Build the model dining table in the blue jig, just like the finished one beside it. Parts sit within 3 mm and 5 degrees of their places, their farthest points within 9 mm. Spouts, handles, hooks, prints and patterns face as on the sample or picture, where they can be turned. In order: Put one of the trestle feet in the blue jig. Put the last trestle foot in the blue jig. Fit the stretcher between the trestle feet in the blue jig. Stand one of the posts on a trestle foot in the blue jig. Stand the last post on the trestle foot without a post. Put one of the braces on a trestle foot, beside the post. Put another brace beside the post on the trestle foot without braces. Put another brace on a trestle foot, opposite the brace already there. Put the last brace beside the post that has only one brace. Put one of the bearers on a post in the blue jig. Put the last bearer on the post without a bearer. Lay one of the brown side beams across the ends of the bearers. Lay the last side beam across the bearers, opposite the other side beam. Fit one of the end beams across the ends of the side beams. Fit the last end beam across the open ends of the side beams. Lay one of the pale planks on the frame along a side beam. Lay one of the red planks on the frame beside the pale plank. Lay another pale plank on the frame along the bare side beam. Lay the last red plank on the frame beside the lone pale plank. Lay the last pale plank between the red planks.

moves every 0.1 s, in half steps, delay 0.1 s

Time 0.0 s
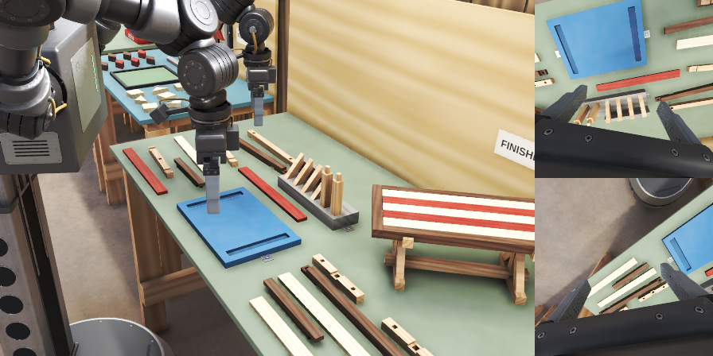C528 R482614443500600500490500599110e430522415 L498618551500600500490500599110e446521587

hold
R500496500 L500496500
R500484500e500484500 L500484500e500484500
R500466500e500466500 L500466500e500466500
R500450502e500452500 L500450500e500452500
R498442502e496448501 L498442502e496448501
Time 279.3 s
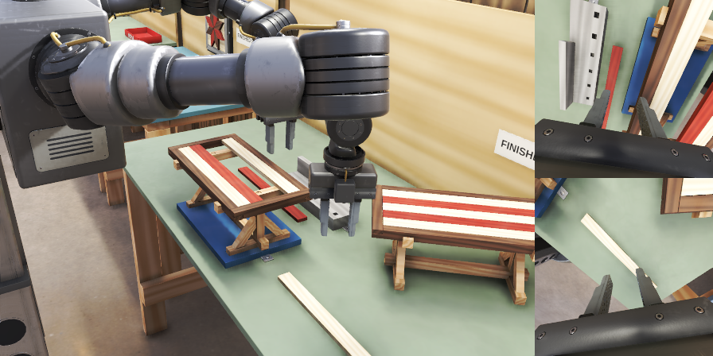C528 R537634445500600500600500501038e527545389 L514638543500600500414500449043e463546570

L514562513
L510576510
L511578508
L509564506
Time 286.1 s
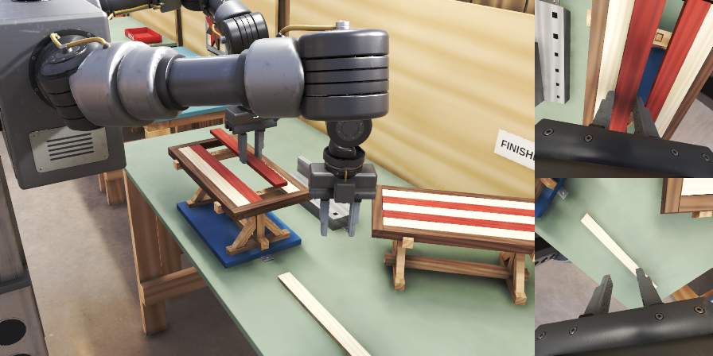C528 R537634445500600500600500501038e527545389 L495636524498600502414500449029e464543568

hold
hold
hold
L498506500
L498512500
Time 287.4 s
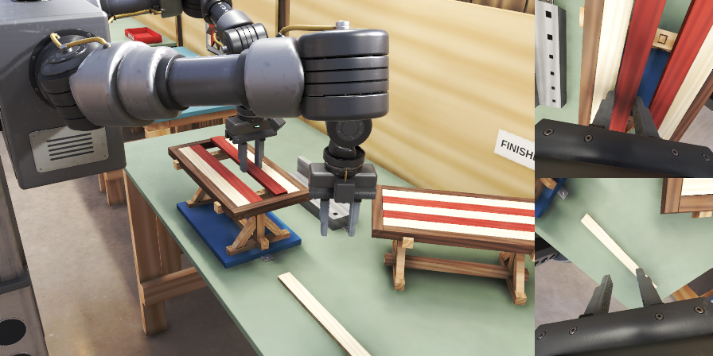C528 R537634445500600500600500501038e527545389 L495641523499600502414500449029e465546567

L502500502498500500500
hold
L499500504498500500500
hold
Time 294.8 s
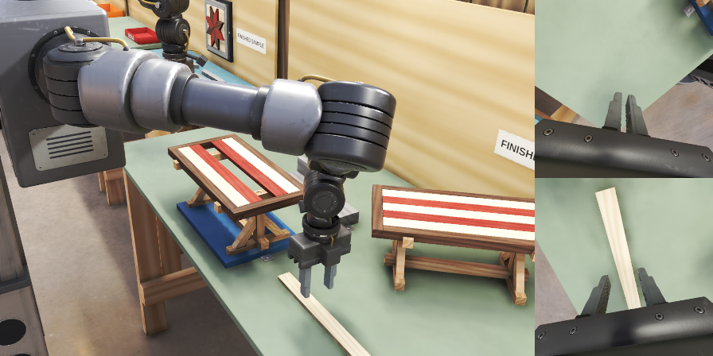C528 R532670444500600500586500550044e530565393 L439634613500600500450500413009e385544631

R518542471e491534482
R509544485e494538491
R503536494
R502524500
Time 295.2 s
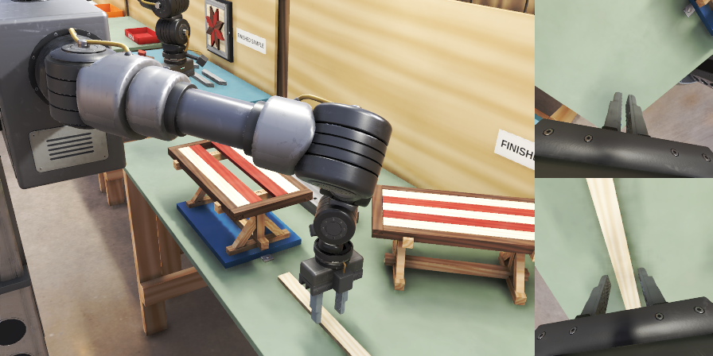C528 R535679438500600499586501550044e529571391 L439634613501600500450500413009e384545631

R500512500
hold
hold
R500500500500500500460 L500500500
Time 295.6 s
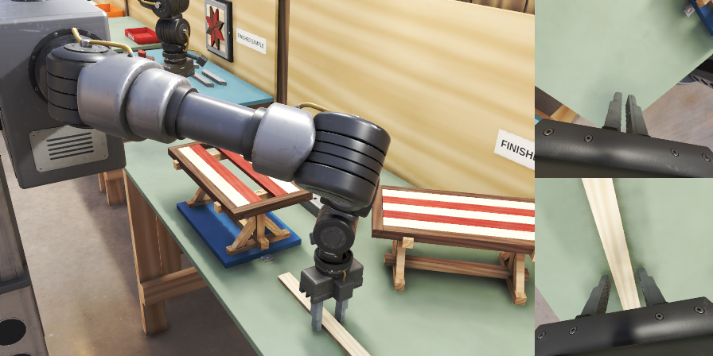C528 R535681438500600499586501551044e529572392 L439634613500600500450500413009e385545631

R500500500500500500460
R500500500500500500460
R500498500500500500469
hold
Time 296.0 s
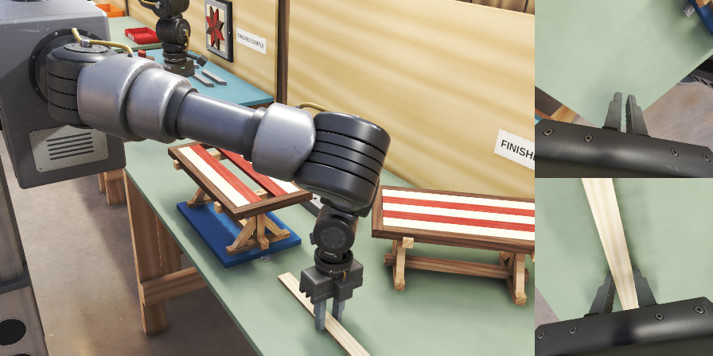C528 R535681438500600499586501551029e529572392 L439634613500600500450500413009e385545631

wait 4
R498488500
R498476502
R497458504
R497444506
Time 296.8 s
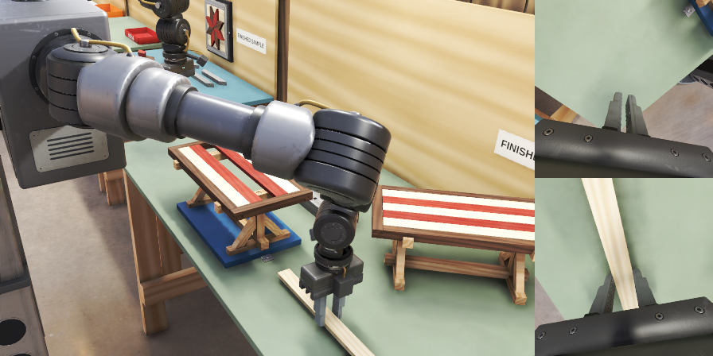C528 R535678438500600499586500550029e528571391 L439634613500600500450500413009e385545631

R494422509
R491406515
R488392520500500500500e499438494 Le500500500
R488386522e500432502
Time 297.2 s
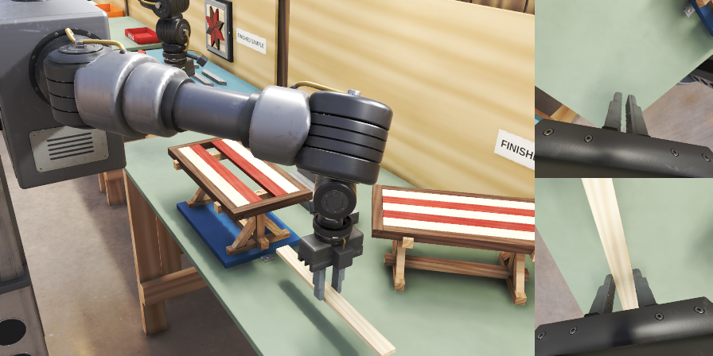C528 R534662440500600500586500551029e528564388 L439634613500600500450500413009e385545631

R487386524
R485396526
R479420537e505440529
R472442550e511444551
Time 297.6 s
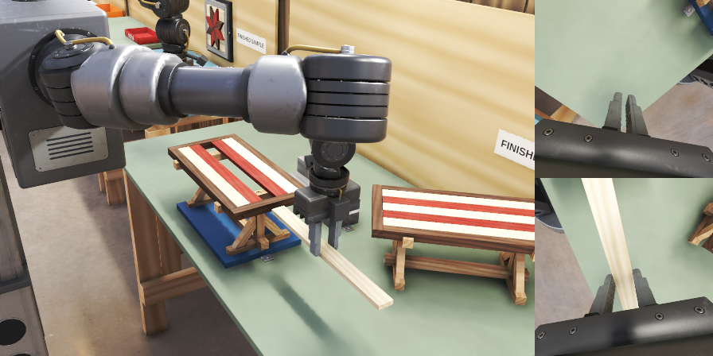C528 R531639446500600500586500550029e528549390 L439634613500600500450500413009e385545631

R460466570e519458575
R449484586e523474596
R440494601e523482618
R437498608500500500500e520490630
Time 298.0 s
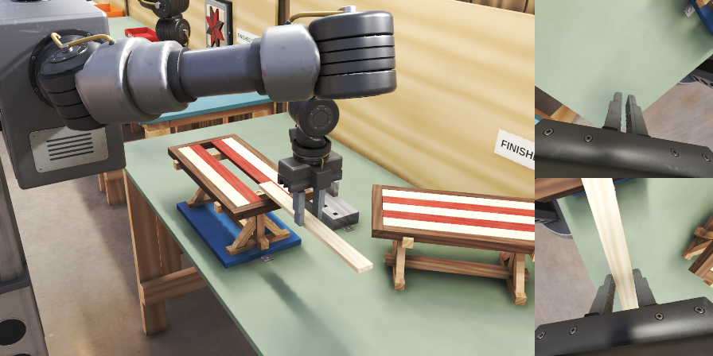C528 R522635462501600499586500550029e532542408 L439634613500600500450501413009e385545631

R437500608e511494636
R439500607500500500500
R440500605
R439498607500498500500
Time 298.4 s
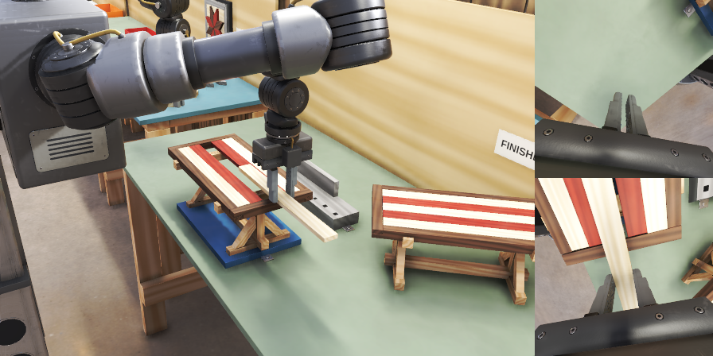C528 R511635480501600498586500550029e534541428 L439634613500600500450500413009e385545631

R437498606
R437498608
R437498608500500500500
R440498605e448482616
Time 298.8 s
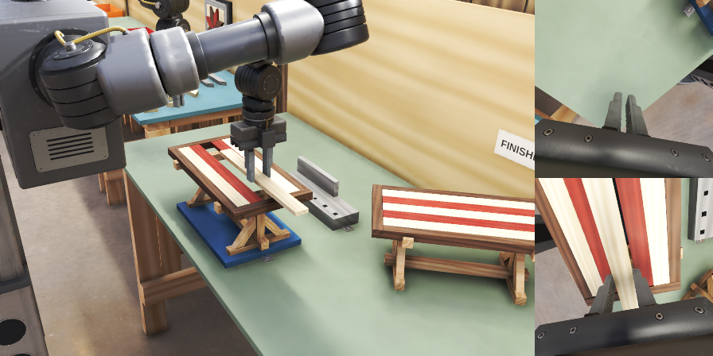C528 R499635502501600498586500551029e530541453 L439634613500600500450501413009e385545631

R445498598e442472605
R449498588500500498500e442478593
R458502570e456498569
R470506553
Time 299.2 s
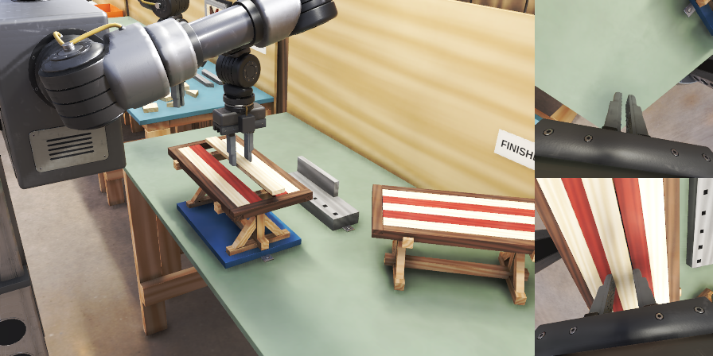C528 R487635522502600497586500551029e517538478 L438634613501600500450500413009e385545631

R484512530
R493514513
R500510502
hold
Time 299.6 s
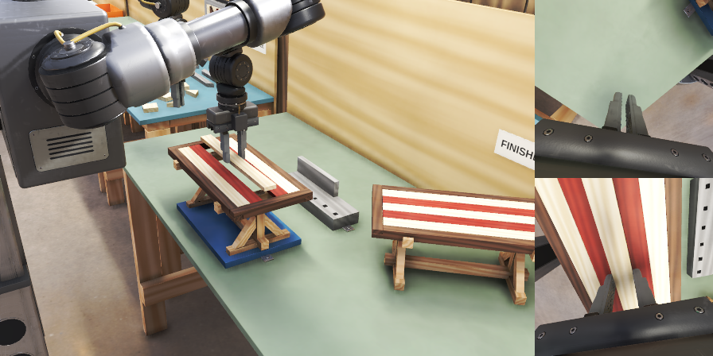C528 R485637526501600498586500551029e514540482 L439634613500600500450500413009e385545631

hold
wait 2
R498506498
R498512498
R498516498
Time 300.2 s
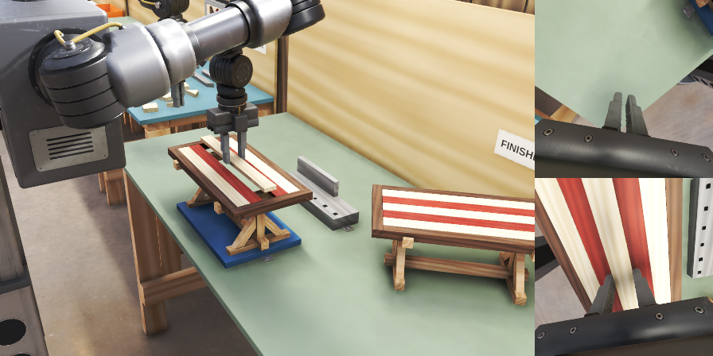C528 R485638526501600498586500551029e515541483 L439634613500600500450500413009e385545631

R500514500
R498510500
R498508500
R498504502
